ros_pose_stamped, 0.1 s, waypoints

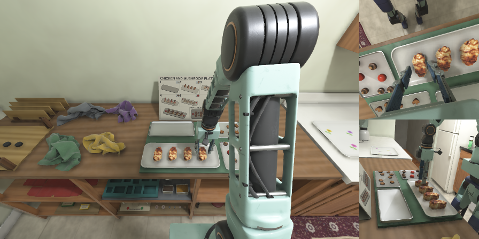R 432 13 952, 0 0 -100, 0 100 0, 52. Base. Camera 3 136 1569, 73 0 -68, 1 -100 0
pose: {position: {x: 0.4320, y: 0.0129, z: 0.9516}, orientation: {x: -0.002, y: 1.000, z: -0.001, w: 0.001}}
gripper: {position: 0.0519}
base: {forward: 0.0000, left: 0.0000, turn_left: 0.000}

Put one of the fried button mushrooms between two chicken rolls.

pose: {position: {x: 0.4330, y: -0.0054, z: 0.9693}, orientation: {x: -0.002, y: 1.000, z: -0.001, w: 0.001}}
gripper: {position: 0.0360}
base: {forward: 0.0002, left: 0.0003, turn_left: 0.000}
